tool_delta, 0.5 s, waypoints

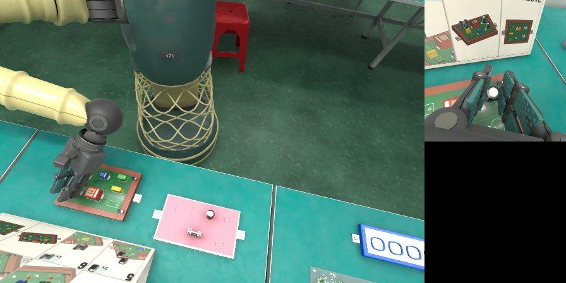R -335 587 171, -50 67 -56, -75 -1 66, 20. Camera 1429, 7 87 49, 100 -8 0

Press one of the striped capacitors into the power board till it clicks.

R496500503500500500480
